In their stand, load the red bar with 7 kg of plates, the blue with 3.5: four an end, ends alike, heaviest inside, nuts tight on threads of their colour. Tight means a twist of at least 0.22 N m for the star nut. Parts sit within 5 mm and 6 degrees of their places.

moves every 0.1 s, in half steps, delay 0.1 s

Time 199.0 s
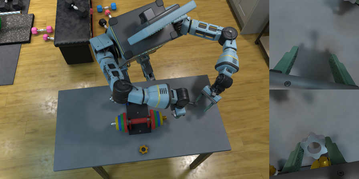C561 R551809383500600500515500401045e474744385 L591819396452580465435495576066e633765488

R480458497 L509500463522494473500
R482458498 L511500463524492473500
R482458498 L511498463522492473500
R482462498 L511500465522492473500
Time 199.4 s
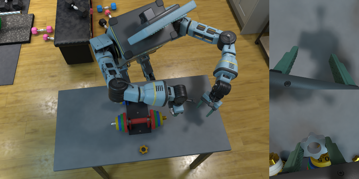C561 R547801383500600500515500401045e471740385 L593819388469592477431495573066e627759476

R484464498 L511500467522492471500
R488472500 L509500465522492473500
R492480499 L509504467522494475500
R494486499 L507510477517496480500
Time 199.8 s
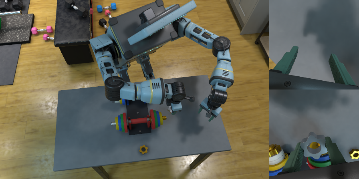C561 R544794383500600500515500401045e467737385 L595819381490599492427498568066e614755461

R494488499 L504512488508498489500
L503510496503498494500
hold
hold
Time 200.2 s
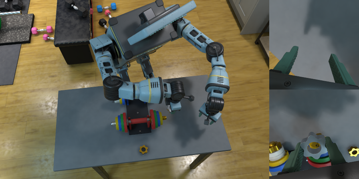C561 R543791383500600500515500401045e466736385 L596822377500600500425500566066e605756453

hold
hold
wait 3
B500498496
B500494486
